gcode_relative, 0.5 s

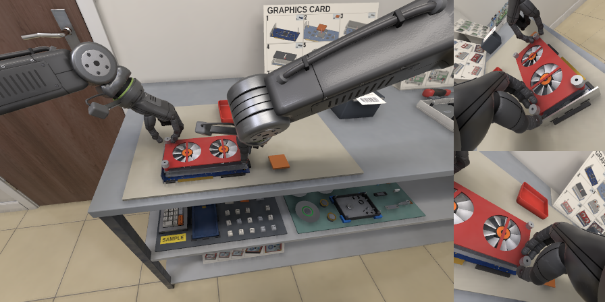R 438 -95 64, -2 1 -100, 95 -30 -3, 18, tips 13 24 104, 20 54 105, 5 54 105, -8 34 55, -18 33 50. L 517 85 66, 0 3 -100, -9 100 3, 18, tips 13 -24 105, 20 -54 105, 6 -55 105, -9 -34 56, -18 -33 50. Base. Camera 135 -11 386, 70 -10 -71, -14 -99 0

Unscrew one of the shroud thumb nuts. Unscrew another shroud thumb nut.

T1 G91 G1 X0.0 Y0.2 Z-0.2 A-0.2 B-0.2 C-13.8 S7.8
T1 M100 (thumb) -0.4 3.6 0.0
T1 M100 (index) 0.2 -5.0 -0.3
T1 M100 (middle) -0.4 1.3 0.4
T2 G91 G1 X-0.4 Y0.4 Z-0.1 A-0.2 B0.3 C-13.5 S0.0
T2 M100 (thumb) 0.1 -4.4 0.1
T2 M100 (index) 0.2 1.2 -0.2
T2 M100 (middle) 0.0 3.1 0.1
